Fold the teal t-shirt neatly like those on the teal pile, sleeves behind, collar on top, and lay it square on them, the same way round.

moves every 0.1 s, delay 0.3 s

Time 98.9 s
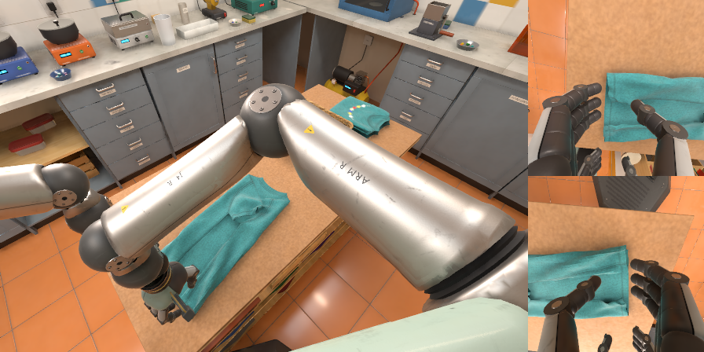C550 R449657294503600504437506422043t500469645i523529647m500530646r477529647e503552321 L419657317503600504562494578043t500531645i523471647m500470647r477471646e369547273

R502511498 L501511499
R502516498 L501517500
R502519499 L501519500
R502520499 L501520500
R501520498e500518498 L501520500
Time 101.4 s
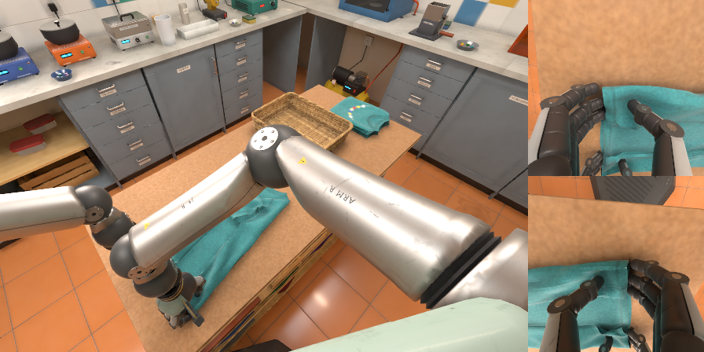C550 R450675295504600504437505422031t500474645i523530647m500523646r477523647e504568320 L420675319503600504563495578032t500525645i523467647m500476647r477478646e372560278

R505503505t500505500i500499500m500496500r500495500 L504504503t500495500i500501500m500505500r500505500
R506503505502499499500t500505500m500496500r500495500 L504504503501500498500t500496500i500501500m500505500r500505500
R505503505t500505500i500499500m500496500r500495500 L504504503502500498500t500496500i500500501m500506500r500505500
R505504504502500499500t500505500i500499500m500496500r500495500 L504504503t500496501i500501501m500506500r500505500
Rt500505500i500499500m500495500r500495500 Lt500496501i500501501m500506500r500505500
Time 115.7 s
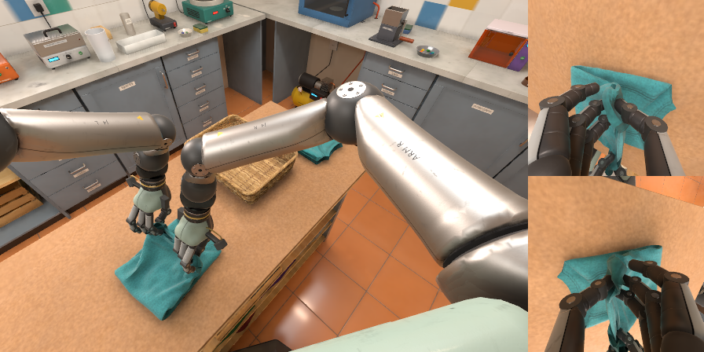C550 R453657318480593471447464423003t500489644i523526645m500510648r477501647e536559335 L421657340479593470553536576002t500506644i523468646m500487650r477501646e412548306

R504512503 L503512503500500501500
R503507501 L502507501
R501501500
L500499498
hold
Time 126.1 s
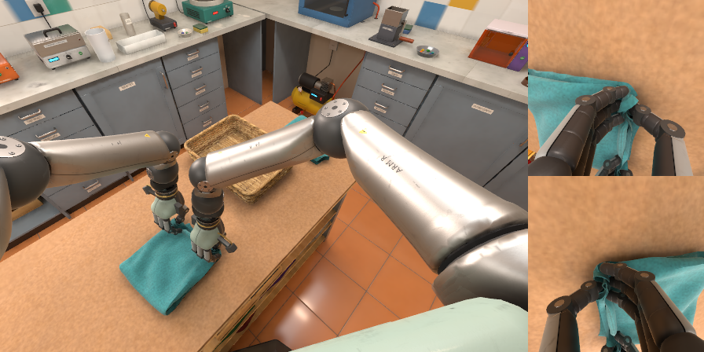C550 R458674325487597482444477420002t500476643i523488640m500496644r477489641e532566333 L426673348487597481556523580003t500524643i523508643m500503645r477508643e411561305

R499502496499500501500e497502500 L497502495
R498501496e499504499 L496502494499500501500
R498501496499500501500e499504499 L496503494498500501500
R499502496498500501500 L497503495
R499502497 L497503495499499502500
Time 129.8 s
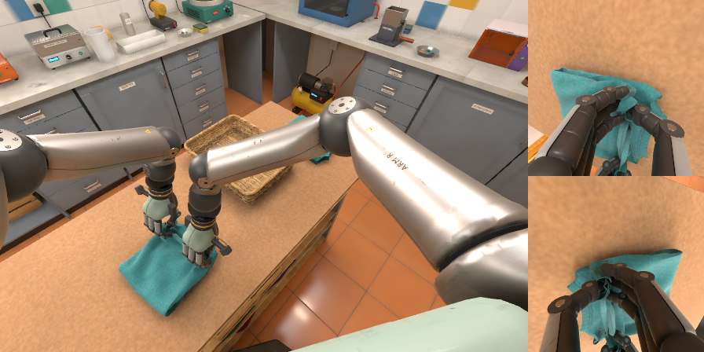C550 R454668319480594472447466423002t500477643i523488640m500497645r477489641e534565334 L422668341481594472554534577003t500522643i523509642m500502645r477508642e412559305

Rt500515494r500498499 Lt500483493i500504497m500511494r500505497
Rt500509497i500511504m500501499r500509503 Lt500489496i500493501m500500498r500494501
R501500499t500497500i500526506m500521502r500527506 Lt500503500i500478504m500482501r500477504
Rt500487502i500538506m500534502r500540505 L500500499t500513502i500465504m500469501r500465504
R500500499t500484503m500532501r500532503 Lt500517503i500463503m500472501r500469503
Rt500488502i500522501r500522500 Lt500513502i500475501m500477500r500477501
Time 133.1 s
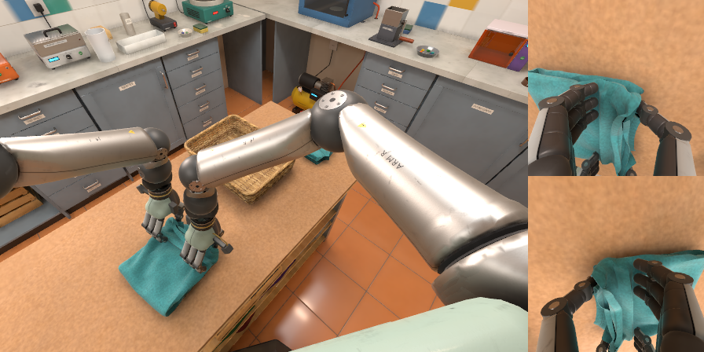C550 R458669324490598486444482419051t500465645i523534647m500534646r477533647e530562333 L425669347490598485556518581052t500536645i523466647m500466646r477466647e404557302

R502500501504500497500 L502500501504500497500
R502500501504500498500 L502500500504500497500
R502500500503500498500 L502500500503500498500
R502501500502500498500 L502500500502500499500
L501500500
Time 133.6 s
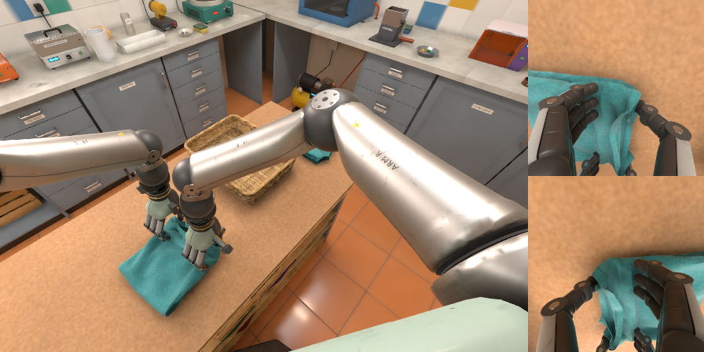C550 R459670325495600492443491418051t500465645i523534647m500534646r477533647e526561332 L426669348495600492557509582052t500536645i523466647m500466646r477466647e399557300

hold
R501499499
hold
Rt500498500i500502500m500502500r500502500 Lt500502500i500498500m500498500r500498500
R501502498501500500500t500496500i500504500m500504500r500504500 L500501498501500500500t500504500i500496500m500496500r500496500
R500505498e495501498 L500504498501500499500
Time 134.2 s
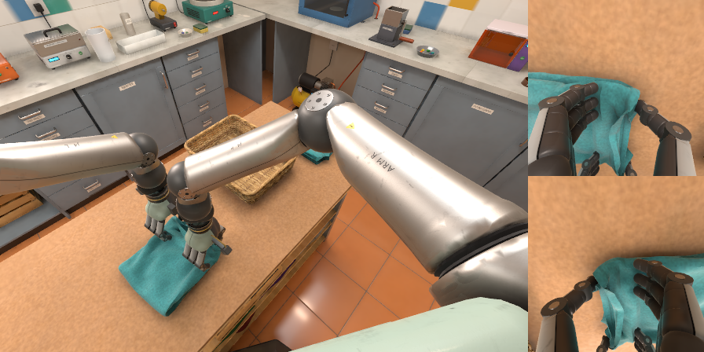C550 R459670326497600495443495418051t500465645i523534647m500534646r477533647e524560332 L427670349497600496557505582052t500536645i523466647m500466646r477466647e397557299

R500506498501500500500 L500505498
R500505499 L500505498501500499500t500501500i500499500
R501505498501500500500 L501505498
R501504499 L501504499
R501504499 L501504499
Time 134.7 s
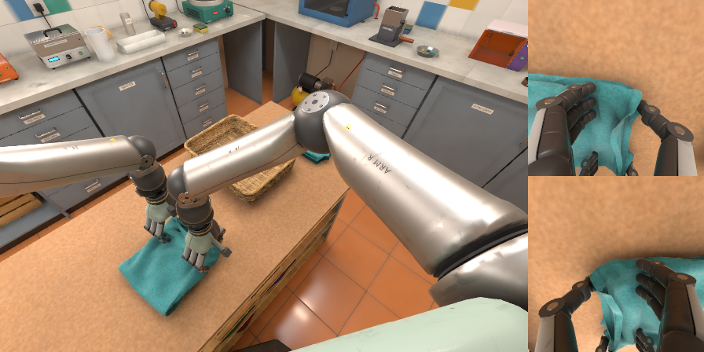C550 R459672326498600497443496418058t500461645i523537646m500537646r477537646e523561331 L426672349498600497557504582059t500539645i523463647m500463646r477463647e396558298

R501505499 L501505499
Rr500501500
Rm500501501
Rr500502501
Rm500502501
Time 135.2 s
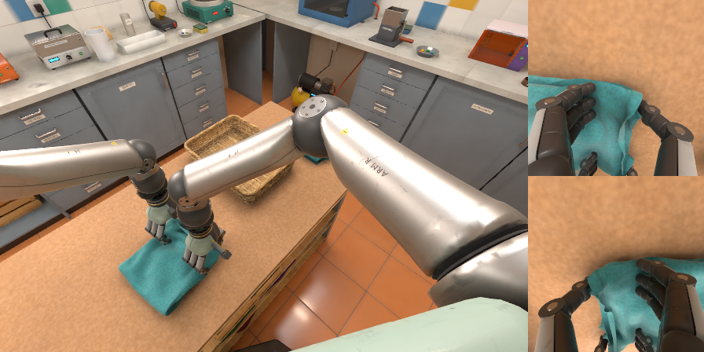C550 R458674326497600497443496418057t500461645i523537646m500536646r477536646e522562331 L426674349498600497557504582059t500539645i523463647m500462646r477462646e396560298

Rm500502501r500502501
Lm500500501
Rr500503501
Rm500502501
R501503500499500500500 L501504499499500501500
R501504500497500501500 L501504499497500503500
R501504500497500501500 L501504499497500502500
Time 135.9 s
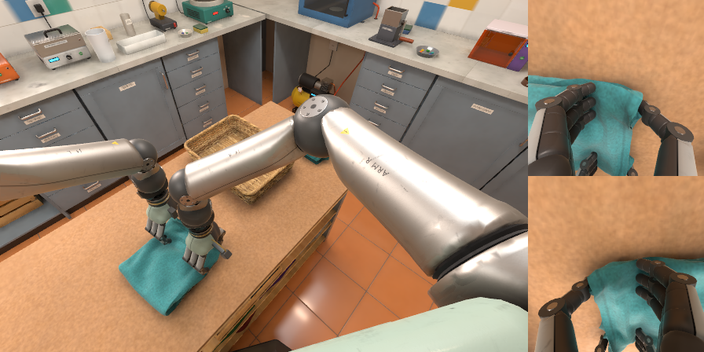C550 R458674326497600497443495418058t500461645i523537646m500537646r477537647e523562331 L426674349498600497557504582059t500539645i523463646m500463647r477462646e396560299

Rm500503501 Lr500500501
hold
Rm500502501
Rt500501500i500499500m500500501r500501500 Lt500499500i500501500m500501500r500501500
R500503498t500505500i500496500m500496500r500496500 L500503497t500496500i500504500m500505500r500504500
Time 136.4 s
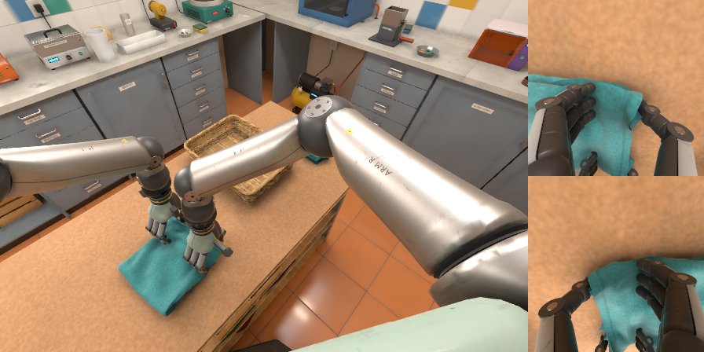C550 R458674326494600493443491418059t500461645i523538647m500538647r477537647e524563332 L426674349495600492557509582059t500539645i523462646m500462647r477462647e400561301

R500503497500500500500t500508500i500492500m500492500r500492500 L499503497500500500500t500492500i500508500m500508500r500508500
R499503496t500511500i500489500m500490500r500489500 L499503496t500489500i500510500m500511500r500510500
R499503497t500504500i500498500m500498500r500498500 L499503496500500500500t500496500i500502500m500502500r500502500
R500503498500500499500t500514497i500493499m500492499r500492499 L499503497t500486497i500507499m500508499r500508499
R500503498499500500500t500524492i500487497m500486497r500487497 L500503498500500501500t500476492i500513497m500514497r500514497
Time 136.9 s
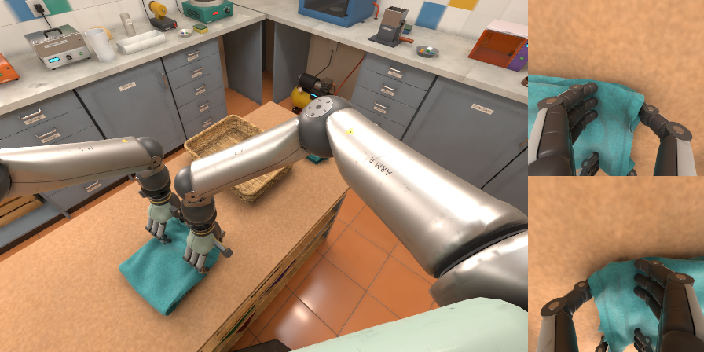C550 R458674325494599492443490418050t500466645i523533647m500533646r477533647e525563332 L426674348495600492557510582052t500536645i523467647m500466647r477466647e400560301

R500503498t500527490i500485497m500484497r500485497 L500503497t500473490i500516496m500516496r500516496
R501503498t500521492i500487497m500486497r500486497 L500502497500500500500t500479492i500514497m500515497r500515497
R501502498500501500500t500509498i500492499m500491499r500491499 L500502497499500500500t500490497i500509499m500511498r500511499
R501501499499501500500t500499503i500497501m500495501r500495501 L500502498t500500503i500504501m500506500r500506501
R502502500499500500500t500494505i500500502r500498502 L501502499t500505505i500501502m500504501r500502501
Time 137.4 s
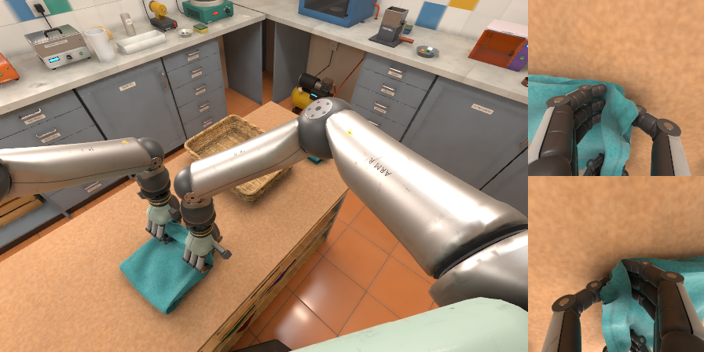C550 R457675324493599490444488418012t500490639i523518644m500520644r477520644e525564332 L425674347493599491557512581014t500511638i523481644m500479644r477479644e400560301

R502502500t500494504i500502501m500498501r500500501 Lt500506504i500500501m500502501r500501501
Rt500495503i500501501 Lt500505503i500500501
Rt500496503r500500501 Lt500505502i500499501
Rt500496502i500501501 Lt500504502r500501501
Rr500500501 Lm500501501
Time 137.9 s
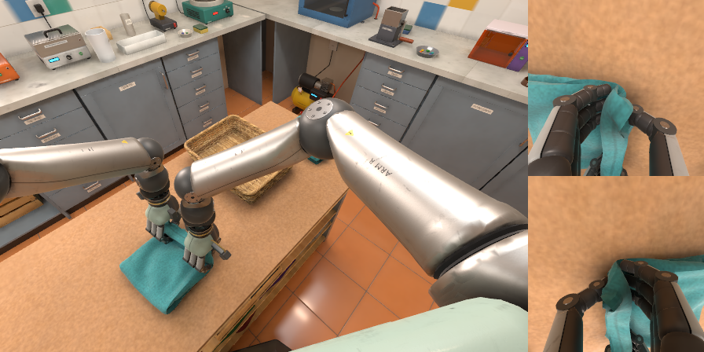C550 R456675323492599489444487419011t500488642i523515645m500517646r477516645e525564332 L424674346493599489557513581013t500512642i523484645m500482646r477482645e400560301

Lt500503501i500499501r500500501
Rt500498501m500499501
L501503499
hold
R502503499498500501500t500507498i500497499m500495499r500497500 L500504498498500502500t500493498i500503499m500505499r500504499
R501504498496500503500t500516493i500492497m500490497r500492497 L500504498495500504500t500484494i500507498m500510497r500509498
R501504498494500503500t500524487i500487495m500486495r500487495 L500504498494500504500t500476489i500512496m500514495r500513496
R501504499494500503500t500521489i500489496m500487496 L500504498495500504500i500511496r500512496
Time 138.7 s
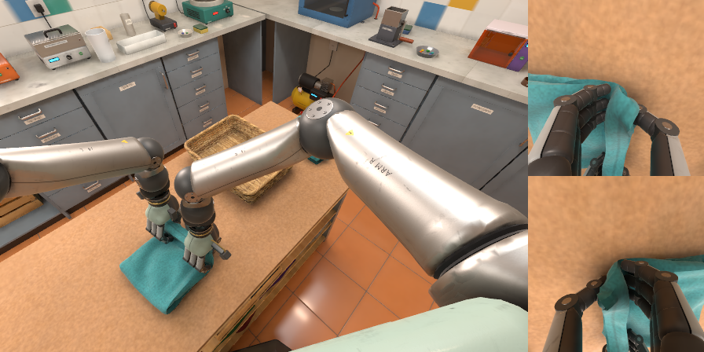C550 R456674323492599489444486419015t500483644i523516646m500517646r477516646e525564332 L424674346493599489557513581018t500518644i523484646m500483646r477483646e400560301

R501503498495500503500m500487496r500490497 L500504498496500504500t500483491i500510497m500513496r500512496
R501503498496500503500i500495499 L500503498496500503500t500483491i500509497
R501503498497500502500t500515492i500496499m500486495 L500503498497500502500
Ri500496499m500485495r500491497 Lm500514495
R500503497 L499503497
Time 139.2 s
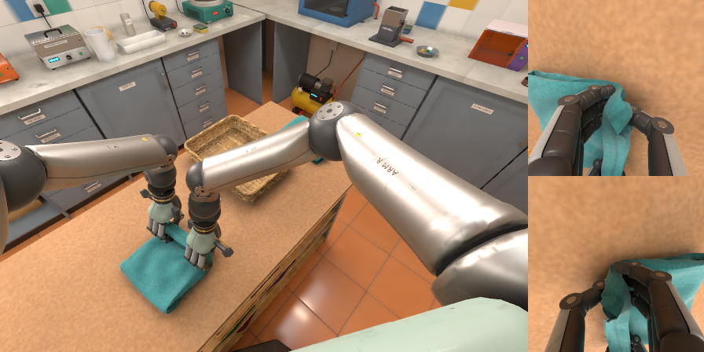C550 R456675323485597479445475420003t500494640i523505642m500515646r477509644e530566333 L424675345485597479556526579006t500509641i523490644m500486645r477489644e409562305

Rt500516492
Li500508497
hold
Rt500516491i500498500m500484495r500491497
hold
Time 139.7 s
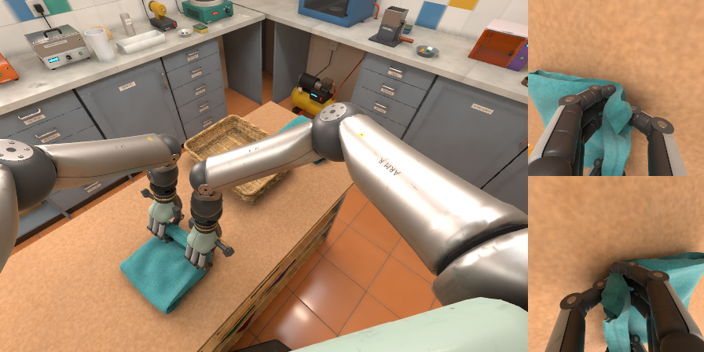C550 R456675322484596478446472421003t500494641i523503642m500515646r477508644e531567333 L424675345484596477555528578006t500509641i523491644m500485646r477490644e412563306

Ri500497499m500483494
Rt500517491r500490496
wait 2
R501498497 L499498498
R501492497t500517490i500497499 L499493498
R501490498500500499500m500482494r500490496 L499490498501499500500t500483491i500508497r500509497
R501490499t500517490 L500489499m500515495
R500490498501501499500 L501489498501500499500
R500489498r500490496 L500489498501500499500t500482491r500509497
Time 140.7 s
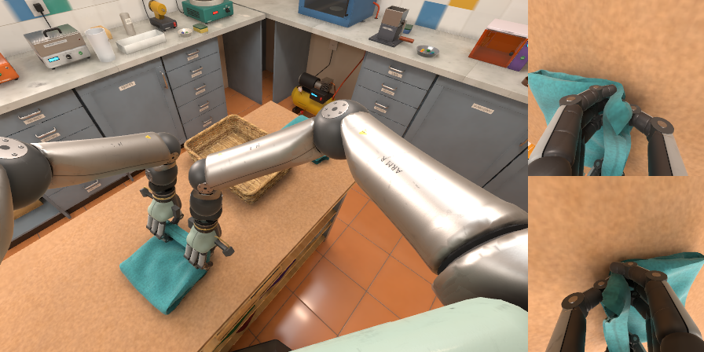C550 R456673322484596478446472421003t500495641i523500642m500515647r477507644e532566333 L424673344484596477555528579006t500509641i523492644m500485646r477491644e411562305

R500488498501500499500t500517490i500499500m500481493 L499489498501500499500i500507497
R500489498 L500489497501500499500m500516494r500509496
R499490497501500499500 L499489497t500482490i500508497
R500490497t500518490 L499489497501500500500
R500493498501500500500 L500493498r500509496
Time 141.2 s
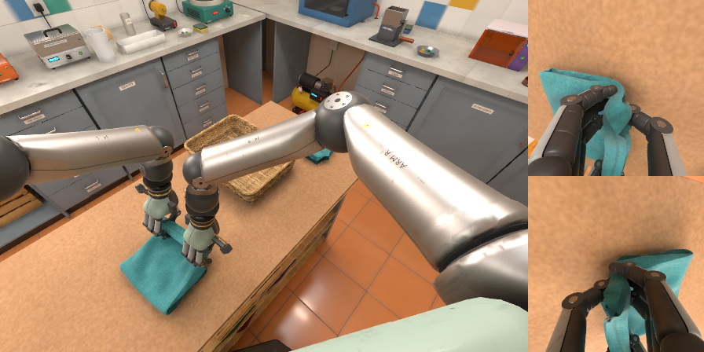C550 R456667321485597479445475421002t500495641i523499641m500515647r477507645e532563334 L423667344486597479556525579006t500508642i523493644m500485646r477491645e407558304

Ri500499500r500490496 Lt500481490m500517494
Rm500480492 L501499499
Rt500518489
Ri500499499r500489495
R501498498e497496500 L501498498i500508497r500510496
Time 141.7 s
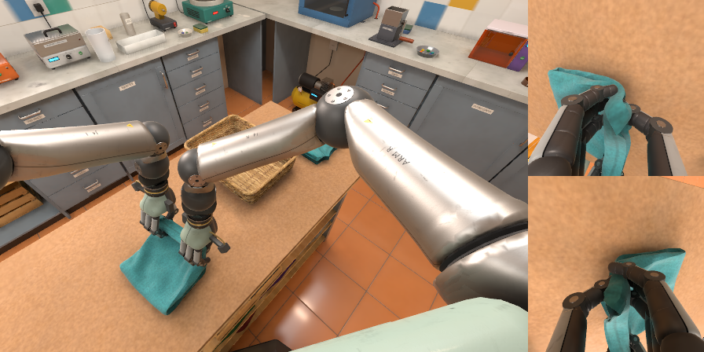C550 R455664321486597480444476420002t500495642i523498641m500515648r477507645e532560334 L423664344486597480556524579006t500508642i523493644m500485646r477492645e404555303

R500493497 L500493497501500499500t500481489
R499487496501500499500 L498487496
R497484495502500499500 L497483494501500499500
R496482493 L496482493502500499500i500508496m500518494
R496482491501500499500 L495481491
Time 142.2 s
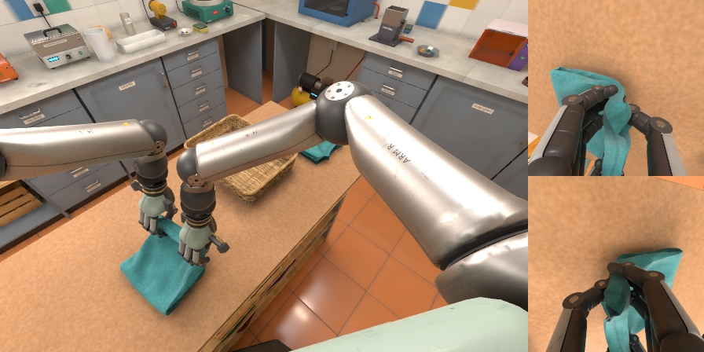C550 R455662320486597480444476420002t500495642i523497641m500515648r477506645e531558334 L422662343487597481556524580006t500508642i523493645m500485647r477492645e403554302

R495481490502500498500 L494481490501500499500
R493480487 L493481488501499499500e485485490
R492481487502500499500 L492481487502499499500t500480489e484484488
R491481485502500499500 L492480486502500499500e485481487
R491481484502500498500 L491481484501500499500e484480485
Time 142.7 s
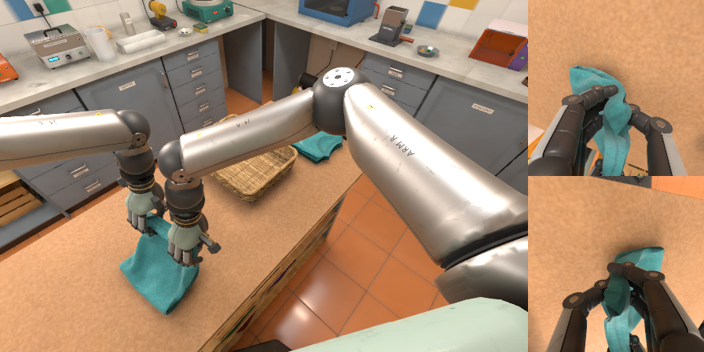C550 R452653316488598483444480420002t500495642i523497641m500515648r477506645e528553333 L420652339488598483556520580006t500508642i523494644m500485647r477492645e394547297

R490481484 L490481483502500499500e484483484
R490482483502500499500 L489482482502500499500
R490483482502500499500 L490483483501500498500
R489483482502500499500 L490483483501500498500
R490485482502500499500 L489484482502500499500r500510496
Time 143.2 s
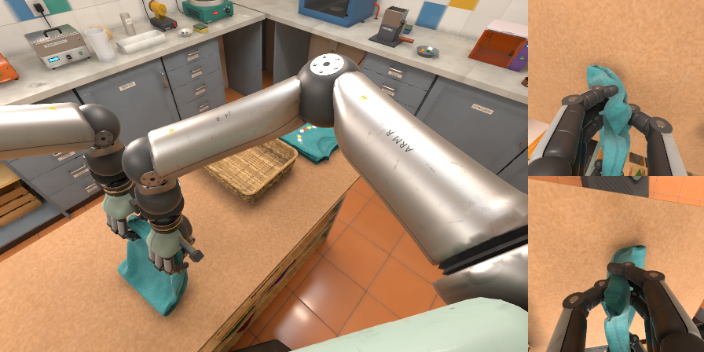C550 R447643308491599486443484419002t500495642i523497641m500515648r477506645e522547331 L414643331490599487556516581006t500509642i523494644m500485647r477492645e385537289

R490486482502500499500 L489486482
R490488481501500499500 L490487482501500499500
R490490482501500499500 L490489482501500499500m500518493
R489492483501500499500 L490492483501500499500i500508497
R490493484502500499500 L490493484501500499500
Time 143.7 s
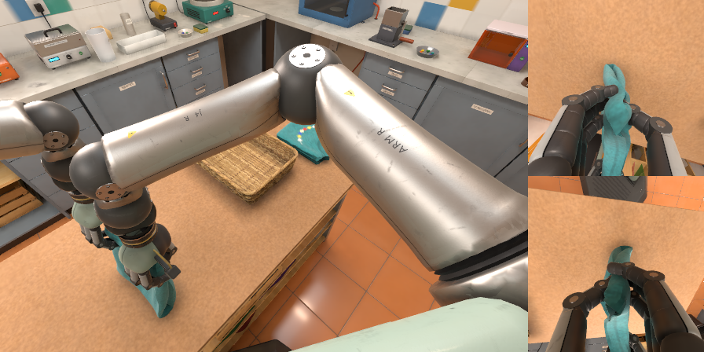C550 R441635299493599490443488419002t500495642i523497641m500515648r477506645e514542327 L408635322493599490557512581006t500509642i523494644m500485647r477492645e375533277

R492495485 L491495485501500499500
R494497487501500500500 L493496487
R497498493 L497497493501500500500
hold
hold
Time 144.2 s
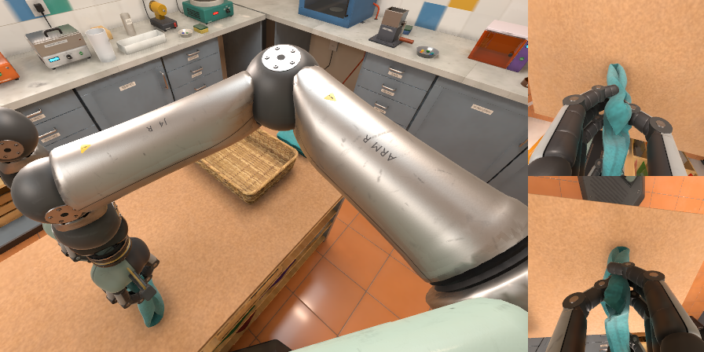C550 R435632291495600492443491418002t500495642i523497641m500515648r477506645e505540321 L402632314495600492557509582006t500509643i523495644m500485647r477492645e367532266

hold
hold
R501499498
hold
R502499498
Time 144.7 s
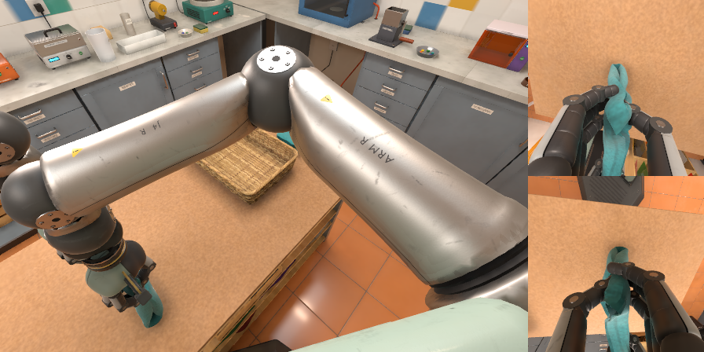C550 R434631290495600493443491418002t500495642i523497641m500515648r477506645e504540320 L402631313495600493557509582006t500509643i523495644m500485647r477492645e365532263

hold
hold
hold
hold
hold
R501497499e498495498 L501496499e501496501
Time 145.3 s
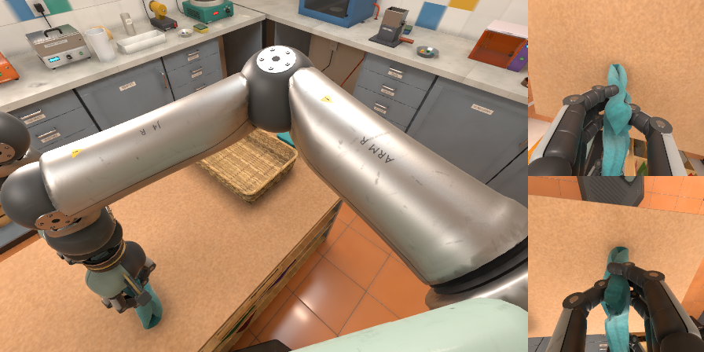C550 R434631290495600493443491418002t500495642i523497641m500515648r477506645e504540320 L402631313495600493557509582006t500509643i523495644m500485647r477492645e366532263

R501490499e498488498 L501490499e501489501
R501482499e498482499 L502482499e501483502
R502476499500500500500e499478499 L502476499e501479501
R502473499e499478499 L502473499e500478500
R502474499e499478499 L501474499e500478500
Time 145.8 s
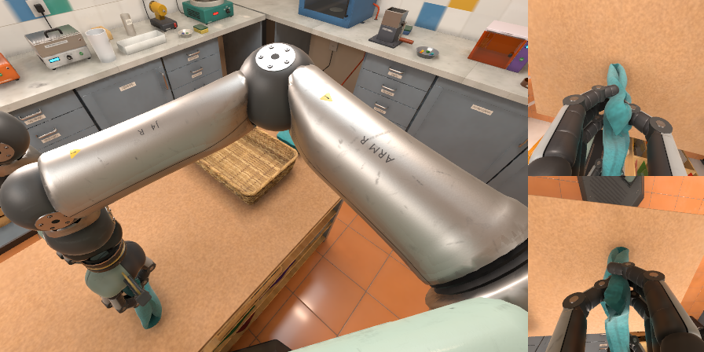C550 R434631290495600493443491418002t500495642i523497641m500515648r477506645e504539320 L401631313495600493557509582006t500509643i523495644m500485647r477492645e366531263

R501475499e499477499 L501475499e500477501
R501477499e499478499 L501477499e501478501
R501480499e499481499 L501479499e501481502
R502481499e499482499 L501481499e500482502
R502482500e499481500 L501482499e500481502
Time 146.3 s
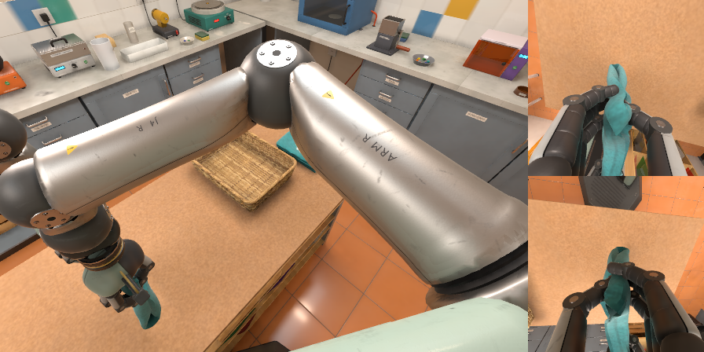C550 R434630290495600493443491418002t500495642i523497641m500515648r477506645e504538320 L402630313495600493557509582006t500509643i523495644m500485647r477492645e366531263

R502487500e498485499 L502486499e501484503
R502494499
hold
hold
R501498499
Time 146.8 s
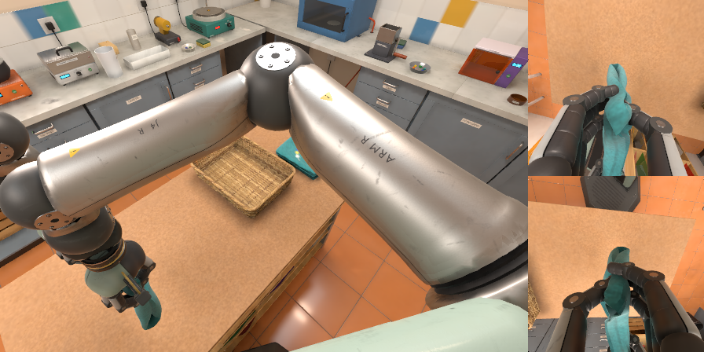C550 R434631290495600493443491418002t500495642i523497641m500515648r477506645e504539320 L402631313495600493557509582006t500509643i523495644m500485647r477492645e366531264

L501498499
hold
hold
hold
hold
hold
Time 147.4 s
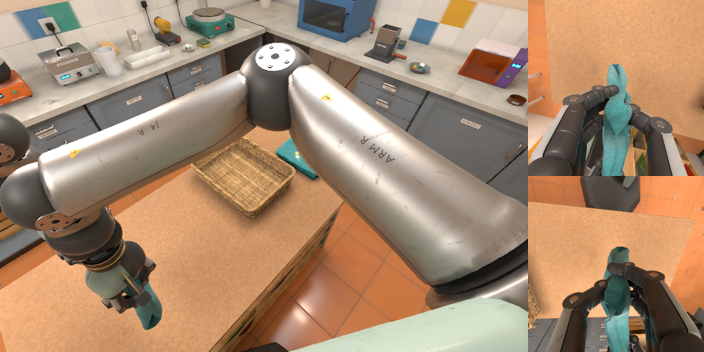C550 R434631290495600493443491418002t500495642i523497641m500515648r477506645e504539320 L402631313495600493557509582006t500509643i523495644m500485647r477492645e366531263

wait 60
R508499503501498500500e503493501 L506498501500497500500
R514498507501495499500e507485502 L511498502501495500500
R518498510501494499500e511486505 L514497503501494500500
R520498511501494500500 L515497503501494499500
R521497511500493500500 L515497504501493499500
R521497512500493499500 L516498503501492500500
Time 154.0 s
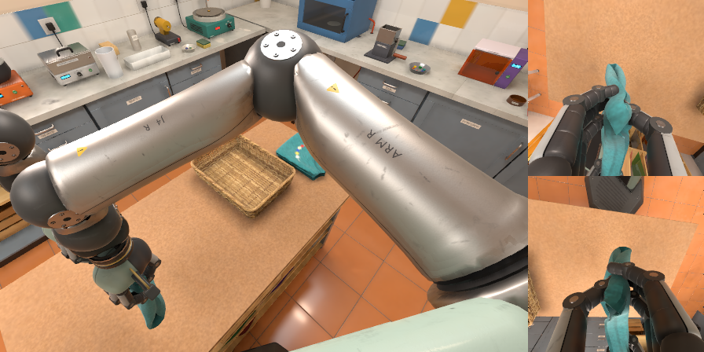C550 R438631292496600494447492416002t500495642i523497641m500515648r477506645e505536320 L404631313495600493553508584006t500509643i523495644m500485647r477492645e367531265

R522498513501492499500 L517498503501492500500
R523498514502492499500 L518497503501492499500
R524497515501492499500 L519497503501492499500
R525497515501491499500 L520497504501491500500
R525497516502491500500 L521497505501491500500
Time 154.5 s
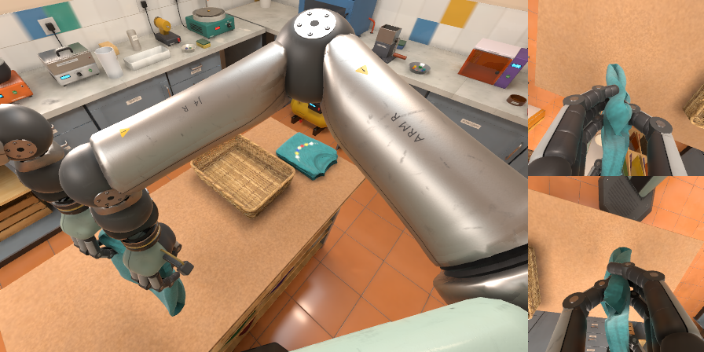C550 R448631299497600494459494409002t500495642i523497641m500515648r477506645e514533325 L412630316497600495541506591006t500509643i523495644m500486647r477493645e369531269

R526497517502491500500 L522497504502491500500
R526497516501491499500e521491505 L522497504502491500500
R525497516501490499500e521490504 L522497504501490499500e511497513
R525497517502490499500 L523497504501490499500e513493513
R525497517502491500500 L523497504502490500500e515489513
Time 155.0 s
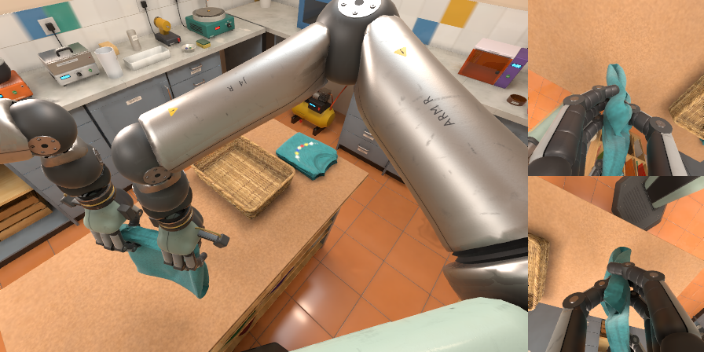C550 R461629308499600497475496403002t500495642i523497641m500515648r477506645e526529329 L423629318499600497526504597006t500509643i523495644m500485647r477493645e373531274

R526497517501491500500 L523497503502491500500e515492513
R525497517501490500500 L523496503501491500500
R524498517502491499500 L523497504501490500500
R523498516502492499500 L522498504502491500500
R521497515501492500500 L521497503502492500500
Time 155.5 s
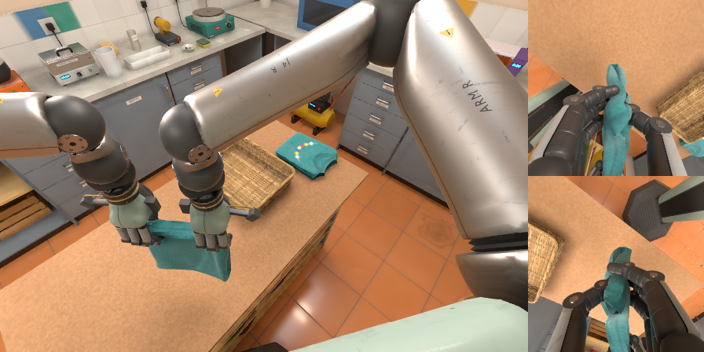C550 R474628318500600499493499400002t500495642i523497641m500515648r477506645e538524332 L435628321500600499508501600005t500508642i523496644m500485647r477493645e380527281

R521497515501491500500 L521497502501492500500
R519497513501492500500 L520497503501492500500
R518498512502493500500 L519498503501492500500
R517498512502493500500e518502501 L518498502501493500500
R516497511501493500500 L517498502501493500500
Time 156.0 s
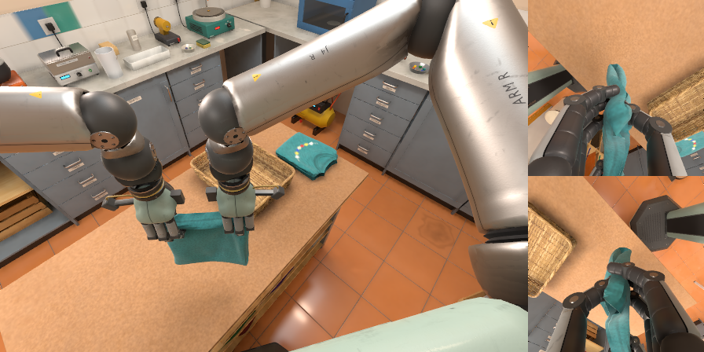C550 R486627327500600501509501400002t500496642i523497641m500515648r477506645e550522332 L446627323500600501491499600005t500508642i523496644m500485647r477493645e387527288

R514498510501494500500 L515498502501494500500
R512498509501495500500 L513498501501495500500
R507498504 L507498500501497500500
R503499501 Li500506497
L500499499
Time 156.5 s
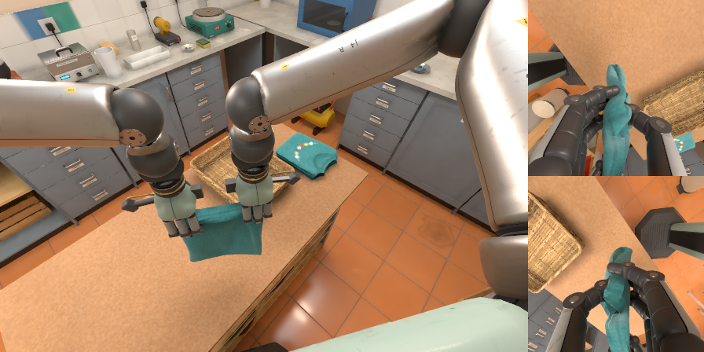C550 R494626333499600503521504402002t500496642i523497641m500515648r477506645e559522332 L455626325500600503479497598005t500508642i523496644m500485647r477493645e393528293

hold
R500499498
hold
hold
B501498501
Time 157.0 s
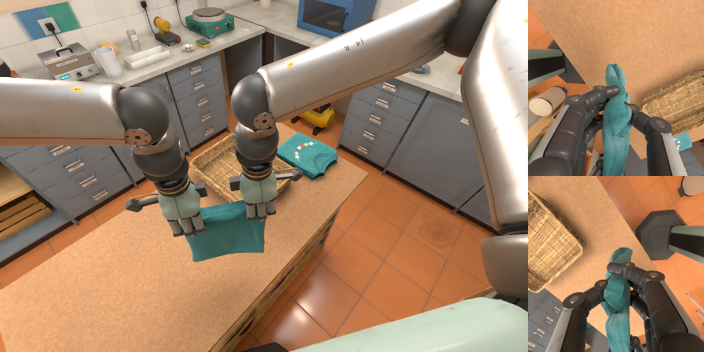C550 R495626334499600504523504403002t500496642i523497641m500515648r477506645e562522332 L456626325500600503477497597005t500508642i523496644m500485647r477493645e395528294

B503492504
B506483507
B509474511
B512465515
B515458518
B518451521
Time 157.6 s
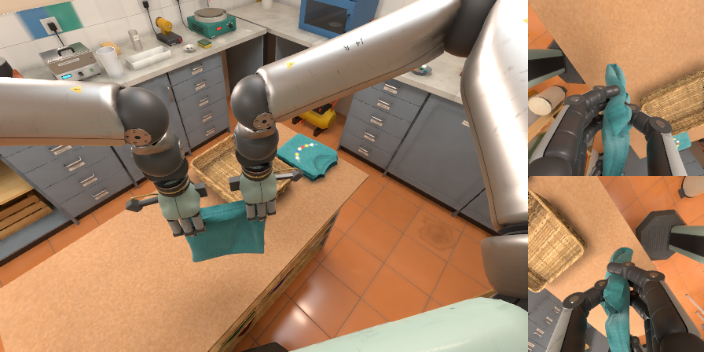C550 R495626335500600504523504403002t500496642i523497641m500515648r477506645e563522333 L457626326500600504477496597005t500508642i523496644m500485647r477493645e396528295

B520446523
B521443525
B523440527
B524436528
B524435529
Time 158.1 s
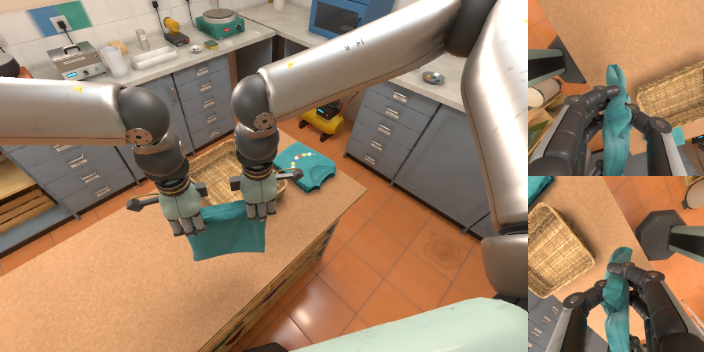C550 R495626335499600504523504403002t500496642i523497641m500515648r477506645e562522332 L457626326500600503477497597005t500508642i523496644m500485647r477493645e395528295

B524436528
B523439527
B522440526
B521444525
Lt500480489 B518450522
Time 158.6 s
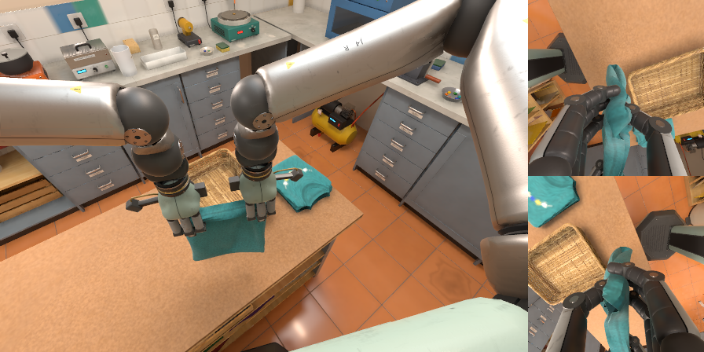C550 R495626334499600504523504403002t500496642i523497641m500515648r477506645e561522332 L456626326499600503477497597005t500508642i523497644m500485647r477493645e394528294

B515457518
Lm500519493r500510496 B513463516
L498499497 B510472513
Li500506497 B507480509
Lr500511495 B504489504
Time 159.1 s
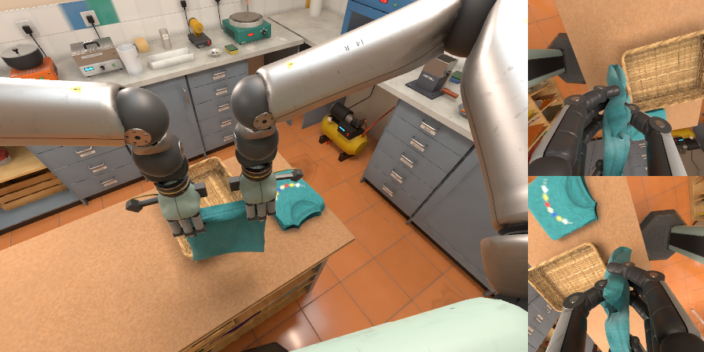C550 R495626334499600503523504403002t500496642i523497641m500515648r477506645e561522331 L456626325499600503477497597005t500508642i523497644m500485647r477493645e394528293

B502495502
B501493503
B501485507
B502475510
B503465514
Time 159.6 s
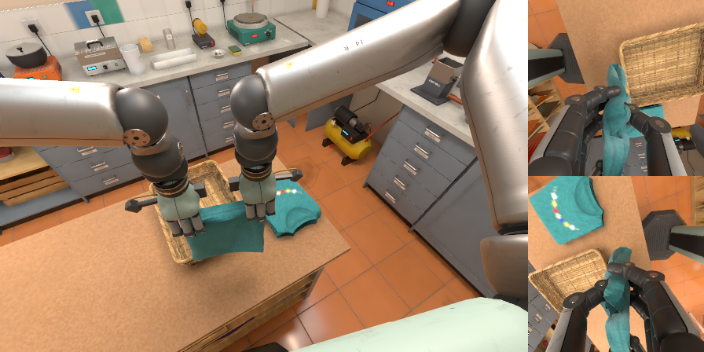C550 R495626334499600503523504403002t500496642i523497641m500515648r477506645e560522331 L456626325499600503477497597005t500507642i523498643m500485648r477493645e394528293

B505457517
B506451519
B506446521
B506442524
B507438527
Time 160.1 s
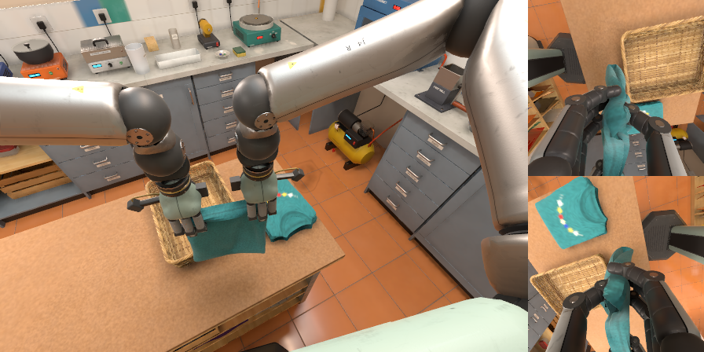C550 R496626335500600504523504403002t500496642i523497641m500515648r477506645e563522333 L457626326500600504477497597005t500507642i523498643m500485648r477493645e396528295

B508436527
B508435526
B508433527
B508434527
B507438525
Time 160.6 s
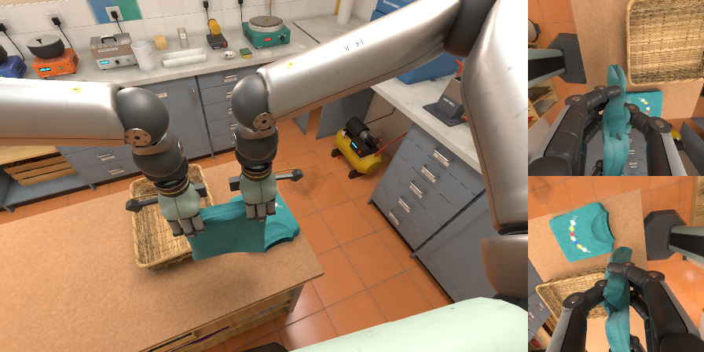C550 R495626334499600504523504403001t500496642i523497641m500515648r477506645e562522332 L456626326500600504477497597005t500507642i523498643m500485648r477493645e395528294

B506441524
B506446522
B506451520
Lm500520492 B505459517
B503467514
